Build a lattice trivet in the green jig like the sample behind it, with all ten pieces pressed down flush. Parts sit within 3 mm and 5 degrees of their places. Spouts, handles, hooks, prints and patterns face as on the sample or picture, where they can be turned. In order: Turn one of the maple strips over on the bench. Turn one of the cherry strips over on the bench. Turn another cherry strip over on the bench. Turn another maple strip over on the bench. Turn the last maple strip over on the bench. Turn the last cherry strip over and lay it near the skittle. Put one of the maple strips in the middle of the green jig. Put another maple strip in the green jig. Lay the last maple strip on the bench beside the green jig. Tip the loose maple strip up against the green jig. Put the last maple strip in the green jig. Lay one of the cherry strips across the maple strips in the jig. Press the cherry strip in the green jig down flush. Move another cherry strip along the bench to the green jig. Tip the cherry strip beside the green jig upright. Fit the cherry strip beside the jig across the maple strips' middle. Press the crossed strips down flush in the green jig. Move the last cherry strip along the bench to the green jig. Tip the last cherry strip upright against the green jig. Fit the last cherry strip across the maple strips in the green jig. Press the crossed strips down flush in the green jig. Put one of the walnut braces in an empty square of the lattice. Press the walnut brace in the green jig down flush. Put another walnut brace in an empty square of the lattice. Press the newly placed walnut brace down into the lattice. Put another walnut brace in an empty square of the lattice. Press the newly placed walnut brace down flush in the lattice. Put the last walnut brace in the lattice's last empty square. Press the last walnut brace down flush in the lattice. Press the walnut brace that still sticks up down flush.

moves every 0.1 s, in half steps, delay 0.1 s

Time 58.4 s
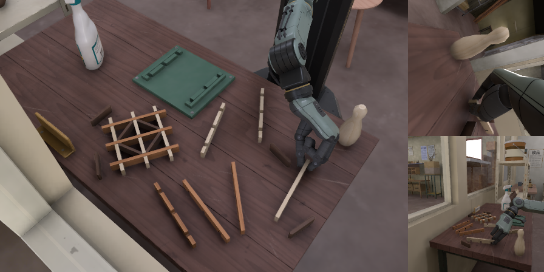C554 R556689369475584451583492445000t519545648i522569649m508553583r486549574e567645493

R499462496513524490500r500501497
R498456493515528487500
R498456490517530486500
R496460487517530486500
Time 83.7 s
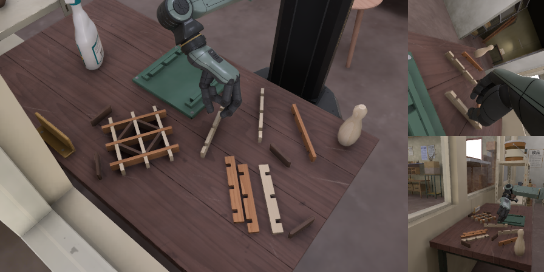C554 R503679404491590457594493466021t520536648i531576650m508576650r486548579e543624491

hold
hold
R500508500
R500516500
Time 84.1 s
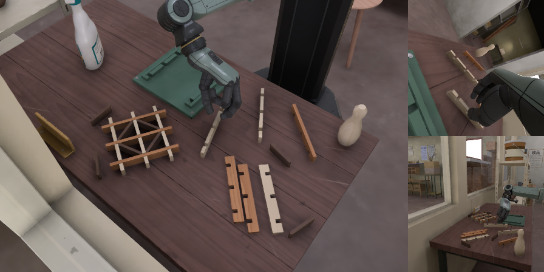C554 R502680404491590457594493466022t520536648i530577650m508577650r486548580e543624491

R500528500
R500536500
R500532500
R500520500
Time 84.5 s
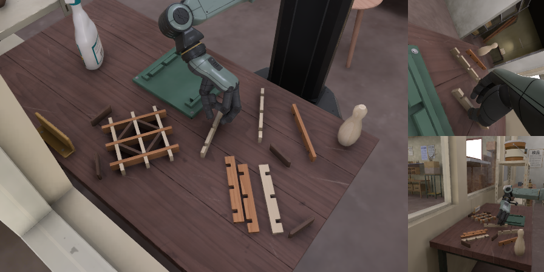C554 R502686404491590457594493466022t520536648i530577650m508577650r486548580e542624490

hold
R500502500
hold
hold
Ri500498500m500498500
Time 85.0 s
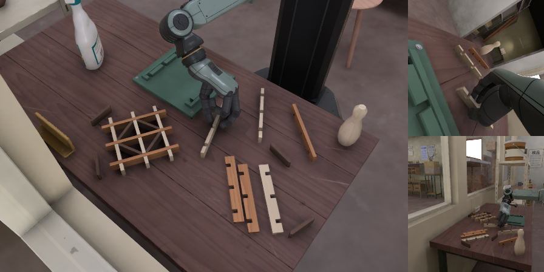C554 R502689404491590457594493466022t520536648i530577650m508577650r486548580e542624490

R500502500t500504500i500495500m500495500
hold
Ri500495500m500495500
Rt500503500i500495500m500495500
Rt500503500i500495500m500495500
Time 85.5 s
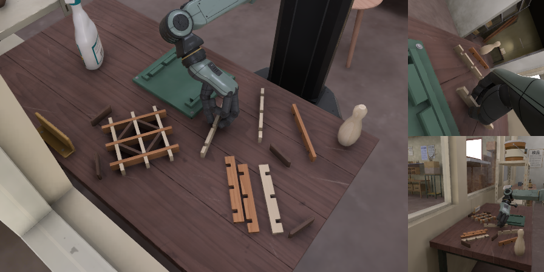C554 R502689404491590457594493466013t520539648i531572650m508572650r486548580e542624490

Rt500503500i500495500m500495500
Rt500503500i500494500m500495500
Rt500499500i500494500m500500499
R500500500t500506498i499497498m500497498
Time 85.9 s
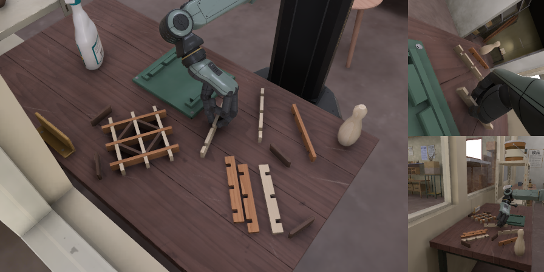C554 R502689404491590457594493466006t520541649i531567651m508567650r486548580e542624490

R500490500t502519493i498493496m499492495r500500497
R500474500t504531488i497489494m499486494r500500496
R497454506501506501500i497487495m499487494
R496444513501512501500t502521493i498490496m499490496r500500496
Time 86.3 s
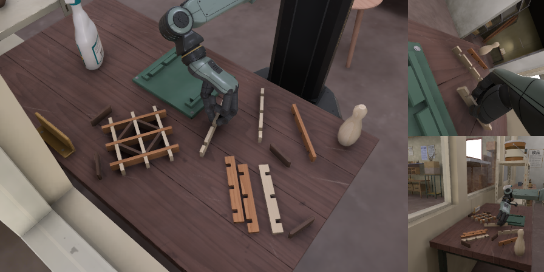C554 R502686404491590457594493466003t520543648i530565650m508566649r486548577e542624490

R495456517500522500500t502522492i498489496m498489495
R492474520499532499500t502525490i498487494m498488493r500500497
R490486521497538500500t503528488i497485493m499486492r500501497
R490490521499538501500t503530487r500501497
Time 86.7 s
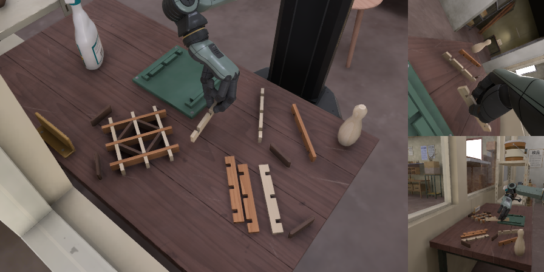C554 R501677408484590459587494451003t520544648i530566650m507566650r486548573e548627496

R493492521500536500500r500501497
R492492523500538500500r500501497
R490494521499538501500
R490496521499536501500t503526489i498486494m498487493r500501498
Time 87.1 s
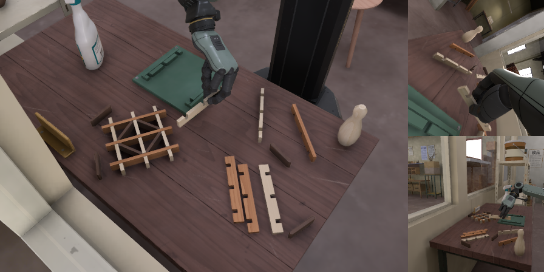C554 R498675413473590466569494428003t520544648i530566650m509565649r486550570e557631504

R489498523499536501500t502525490i498487495m498488494r500502498
R489498523500538503500t502522492i498489496m498489495
R490498521501538501500
R490498521500536500500t502525490i498487494m499488493
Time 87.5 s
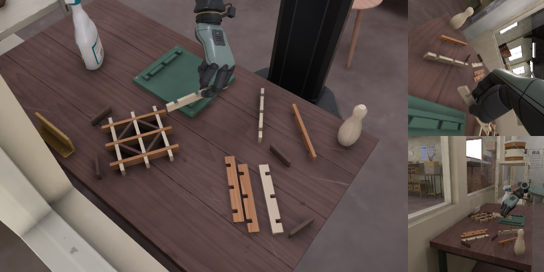C554 R495674418463589475546494411003t520544648i530566650m508566650r486552567e565633511

R490500521499536501500t503528488i498485493m499486492
R490500521500536503500t502525490i498487495m499488494
R490500521501536501500t502522492i498489496m499489495
R489500520500536500500t502525490i497488495m500488494
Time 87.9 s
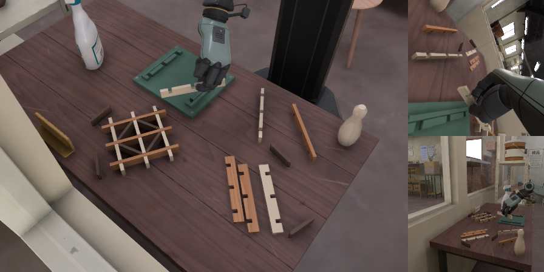C554 R493674424457589486519494402003t520544648i531566649m507565649r486552567e572633516

R489500520499538501500t502520493i498489496m500490495
R488500521500538503500
R489502523501536501500t502523491i497488495m499488494
R488500521500536500500t502527489i497487494m499487493
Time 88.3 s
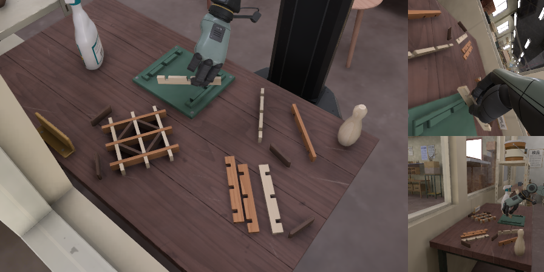C554 R490674429455589499490494401003t520543648i531566650m508566650r486552567e576633519

R489502520500536500500t503530487i496485493m499486492
R488502521501538501500i497485494
R488502521501538501500t503526489i497487495m499487493
R488504521501536501500t503529488i497485494m499486493
